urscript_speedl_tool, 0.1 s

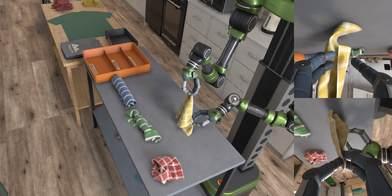R 285 821 999, 16 93 -34, 95 -5 31, 0, tips 0 -3 141, 12 4 143, -12 6 144. L 332 988 960, -81 57 14, -17 0 -99, 31, tips 0 25 145, 12 -23 147, -12 -24 146. Base. Camera 1083, 4 65 76, 100 -5 0

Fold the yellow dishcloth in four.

speedl(in_tool([0.000, 0.000, 0.000, 0.00, 0.00, 0.00]), a=5) # right
rq_move(255) # right
set_thumb([0.000, 0.000, 0.000]) # right
set_index([0.000, 0.000, 0.000]) # right
set_middle([0.000, 0.000, 0.000]) # right
speedl(in_tool([0.002, 0.002, 0.050, 0.00, 0.00, 0.00]), a=5) # left
rq_move(200) # left
set_thumb([0.000, 0.030, 0.010]) # left
set_index([0.000, -0.030, 0.010]) # left
set_middle([0.000, -0.020, 0.000]) # left
set_base([0.000, 0.000, 0.00])
